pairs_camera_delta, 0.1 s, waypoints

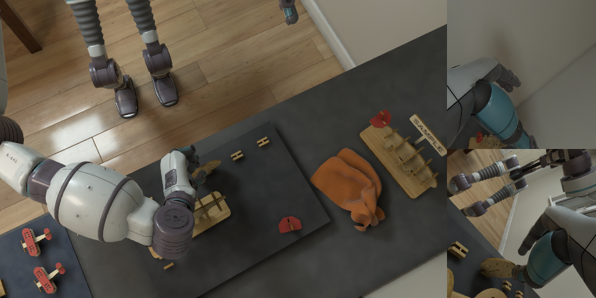R -64 42 1082, 45 -11 89, -40 -91 9, 10, tips 22 37 153, 23 80 155, 9 54 92. L 165 -265 734, 61 79 0, -78 60 -18, 119, tips 21 14 152, 30 -130 154, 6 -130 154. Camera 1984, 0 -29 -96

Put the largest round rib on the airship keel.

R: position x=+0 y=+3 z=+7 rotation rx=-0.1 ry=-0.1 rz=+0.1 grip=-5 thumb thumb_x=+0 thumb_y=+3 thumb_z=+1 index index_x=+1 index_y=-7 index_z=+0 middle middle_x=+0 middle_y=+0 middle_z=+0 | L: position x=-1 y=+0 z=+0 rotation rx=+0.0 ry=+0.0 rz=+0.1 thumb thumb_x=+0 thumb_y=+0 thumb_z=+0
